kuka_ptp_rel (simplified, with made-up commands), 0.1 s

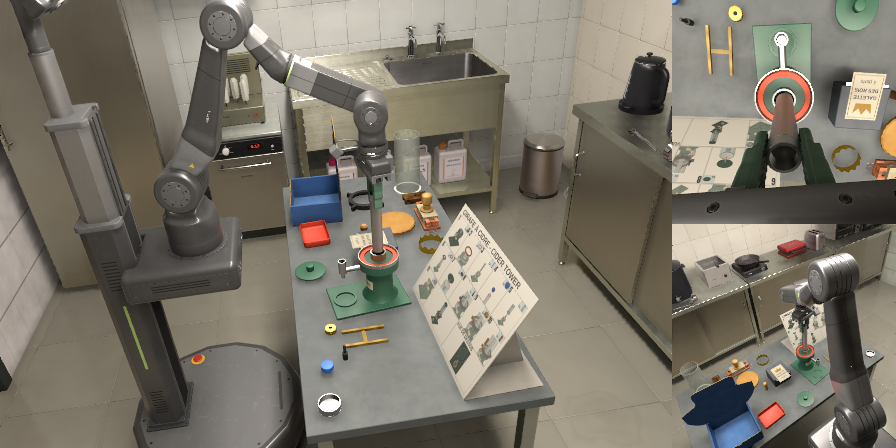R joints 10 33 83 0 64 -19, 534 -155 293, 0 0 -100, -15 99 0, 27. Torso joints 465. Base. Camera 345 -1319 952, 7 85 -52, 99 -13 -8

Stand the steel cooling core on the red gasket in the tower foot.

PTP_REL {A1 0.01, A2 0.21, A3 0.15, A4 0.00, A5 -0.35, A6 -0.01}
GRIP(0.0)
